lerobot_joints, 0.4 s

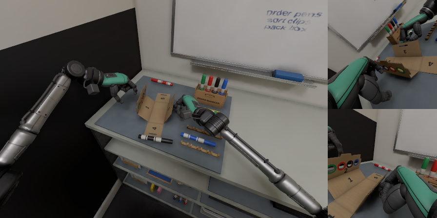R joints 28 33 -37 102 14 -29 59, 600 -68 50, 40 54 -74, 90 -6 44, 0, tips 21 44 80, 17 48 125, 6 44 74, -10 40 66, -22 39 60. L joints 51 29 -27 81 72 -67 -37, 625 130 105, 14 -21 -97, -55 79 -26, 34, tips 15 -13 124, 15 -80 125, 6 -44 74, -10 -40 66, -21 -39 60. Torso joints 234. Base. Head -2 36. Camera 146 -3 489, 72 -3 -70, -3 -100 0
{"right_j1.pos": 27.8, "right_j2.pos": 32.7, "right_j3.pos": -36.5, "right_j4.pos": 101.6, "right_j5.pos": 13.6, "right_j6.pos": -29.3, "right_j7.pos": 58.7, "right_grip.pos": 0, "right_thumb_x.pos": 21.0, "right_thumb_y.pos": 44.3, "right_thumb_z.pos": 80.3, "right_index_x.pos": 17.2, "right_index_y.pos": 47.9, "right_index_z.pos": 124.5, "right_middle_x.pos": 6.2, "right_middle_y.pos": 43.7, "right_middle_z.pos": 74.1, "right_ring_x.pos": -9.5, "right_ring_y.pos": 40.4, "right_ring_z.pos": 65.8, "right_little_x.pos": -22.2, "right_little_y.pos": 38.9, "right_little_z.pos": 59.7, "left_j1.pos": 50.8, "left_j2.pos": 29.1, "left_j3.pos": -27.4, "left_j4.pos": 80.7, "left_j5.pos": 72.0, "left_j6.pos": -66.6, "left_j7.pos": -36.6, "left_grip.pos": 35, "left_thumb_x.pos": 15.1, "left_thumb_y.pos": -13.3, "left_thumb_z.pos": 124.1, "left_index_x.pos": 15.2, "left_index_y.pos": -80.3, "left_index_z.pos": 125.4, "left_middle_x.pos": 6.4, "left_middle_y.pos": -43.5, "left_middle_z.pos": 74.4, "left_ring_x.pos": -9.8, "left_ring_y.pos": -40.3, "left_ring_z.pos": 66.2, "left_little_x.pos": -21.2, "left_little_y.pos": -39.0, "left_little_z.pos": 60.0, "t1.pos": 234.3, "forward.pos": 0.0, "left.pos": 0.0, "turn_left.pos": 0.0, "pan.pos": -2.0, "tilt.pos": 36.2}

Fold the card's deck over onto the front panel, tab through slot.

{"right_j1.pos": 28.0, "right_j2.pos": 32.4, "right_j3.pos": -36.5, "right_j4.pos": 101.7, "right_j5.pos": 13.5, "right_j6.pos": -29.6, "right_j7.pos": 58.7, "right_grip.pos": 0, "right_thumb_x.pos": 21.0, "right_thumb_y.pos": 44.4, "right_thumb_z.pos": 80.4, "right_index_x.pos": 17.0, "right_index_y.pos": 47.7, "right_index_z.pos": 124.9, "right_middle_x.pos": 6.0, "right_middle_y.pos": 43.6, "right_middle_z.pos": 74.2, "right_ring_x.pos": -9.6, "right_ring_y.pos": 40.2, "right_ring_z.pos": 66.3, "right_little_x.pos": -22.2, "right_little_y.pos": 38.9, "right_little_z.pos": 59.6, "left_j1.pos": 50.6, "left_j2.pos": 28.9, "left_j3.pos": -27.8, "left_j4.pos": 81.6, "left_j5.pos": 71.4, "left_j6.pos": -66.4, "left_j7.pos": -35.6, "left_grip.pos": 35, "left_thumb_x.pos": 15.2, "left_thumb_y.pos": -13.7, "left_thumb_z.pos": 124.1, "left_index_x.pos": 15.2, "left_index_y.pos": -80.2, "left_index_z.pos": 125.4, "left_middle_x.pos": 5.6, "left_middle_y.pos": -43.7, "left_middle_z.pos": 74.3, "left_ring_x.pos": -10.2, "left_ring_y.pos": -40.2, "left_ring_z.pos": 66.0, "left_little_x.pos": -21.4, "left_little_y.pos": -39.0, "left_little_z.pos": 59.8, "t1.pos": 234.3, "forward.pos": 0.0, "left.pos": 0.1, "turn_left.pos": 0.0, "pan.pos": -2.0, "tilt.pos": 36.2}
